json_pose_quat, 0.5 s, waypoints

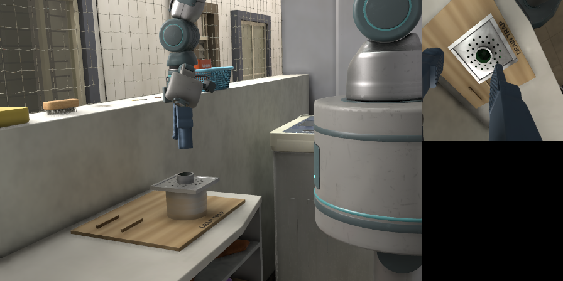R 474 -16 1039, 0 0 -100, -50 87 0, 70. Camera 82 1014 1232, 30 -94 -17, -95 -30 -4
{"arm": {"position": [0.474, -0.016, 1.039], "rotation": [0.002, -0.256, 0.967, -0.001], "gripper": 0.070}}

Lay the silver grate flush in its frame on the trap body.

{"done": true}
